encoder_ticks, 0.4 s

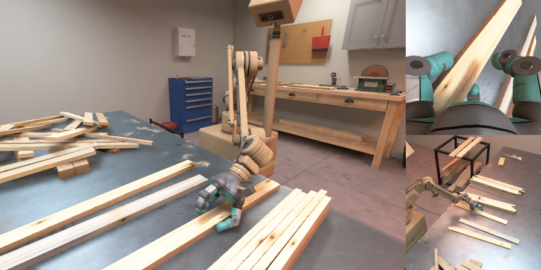R joints -48 57 136 -46 58 122, 632 478 35, 81 0 -59, 29 -87 41, 60, tips 0 -41 119, 34 19 119, -36 21 119. Torso joints 10. Camera 929 823 404, -59 -74 -32, -78 63 0
1498,2697,3591,1525,2704,3441,60,0,-41,119,34,19,119,-36,21,119,10

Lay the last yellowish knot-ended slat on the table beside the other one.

1514,2639,3561,1535,2688,3423,69,0,-45,120,39,22,120,-39,23,120,10
